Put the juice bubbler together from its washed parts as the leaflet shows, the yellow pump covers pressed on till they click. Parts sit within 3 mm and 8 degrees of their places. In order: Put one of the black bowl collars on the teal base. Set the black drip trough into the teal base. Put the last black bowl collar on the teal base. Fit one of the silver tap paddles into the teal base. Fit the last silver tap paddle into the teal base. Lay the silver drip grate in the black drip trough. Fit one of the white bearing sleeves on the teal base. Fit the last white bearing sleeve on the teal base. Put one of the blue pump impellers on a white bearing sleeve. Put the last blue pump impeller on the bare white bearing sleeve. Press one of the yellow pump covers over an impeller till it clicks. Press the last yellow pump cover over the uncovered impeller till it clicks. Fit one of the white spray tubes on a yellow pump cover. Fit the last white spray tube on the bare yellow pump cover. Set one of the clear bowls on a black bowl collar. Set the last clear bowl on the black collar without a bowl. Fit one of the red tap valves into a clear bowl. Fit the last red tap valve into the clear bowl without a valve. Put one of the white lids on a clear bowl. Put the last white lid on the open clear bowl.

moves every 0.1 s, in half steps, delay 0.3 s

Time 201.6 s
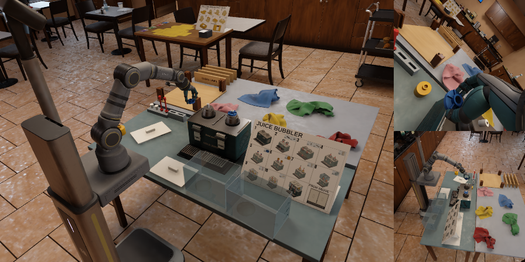C533 R484684611500600500561500580039t513514604i518565606m503565605e424613531

R551502476
R532510484
R517514494
R506512497
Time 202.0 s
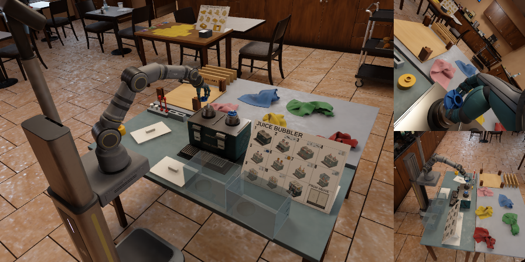C533 R499680603500600500560500580039t513514604i518566606m503565605e431616528

R502508500
hold
hold
hold
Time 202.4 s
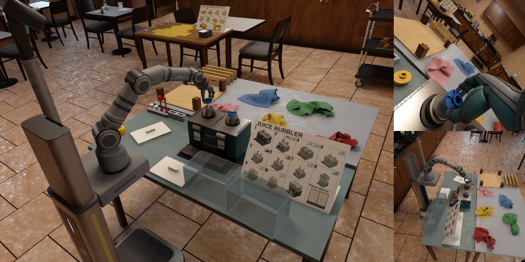C533 R502682602500600501560500580039t513514604i518566606m503565605e432617528

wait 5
R500502500496500496500
R498504502491500491500
R498506502487500486500
R498504504488500484500
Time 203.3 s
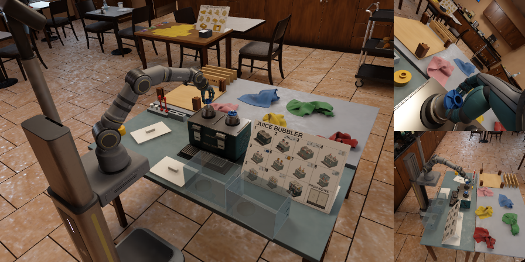C533 R502682602500600501561500580039t513514604i518566606m503565605e432617528

R498504502489500487500
R498502502493500489500
R500504500
R500506500
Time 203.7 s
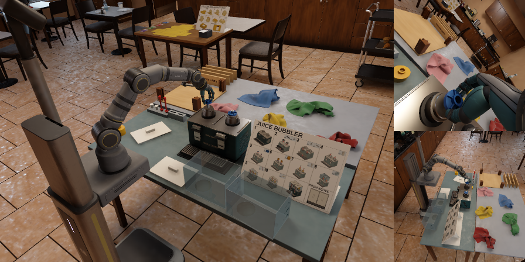C533 R502683602507600494561500580039t513514604i518566606m503565605e429616531

R500508500
R500508500
R502506498
hold
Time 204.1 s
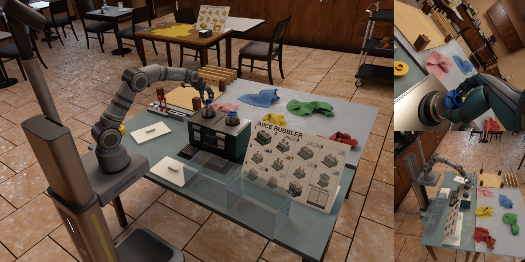C533 R502684602511599492561500580039t513514604i518566606m503565605e429616532

R504500496502500502500
R504500496504500504500
R506502497507500509500
R504502496509500513500
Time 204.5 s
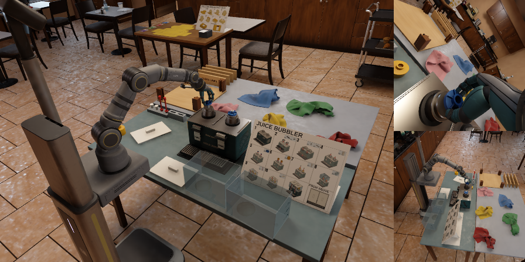C533 R502685602511599492561500580039t513514604i518566606m503565605e429616532

R502504496510500515500
R502502498512500516500
hold
hold
